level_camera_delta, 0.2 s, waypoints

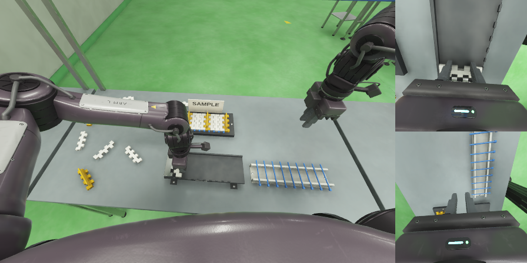R 365 417 327, 0 100 0, -9 0 -100, 19. L -59 604 252, 0 100 0, -7 0 -100, 44. Base. Camera 664, 0 83 56, 100 0 0

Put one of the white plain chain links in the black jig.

R500500500 L493501500501500500491
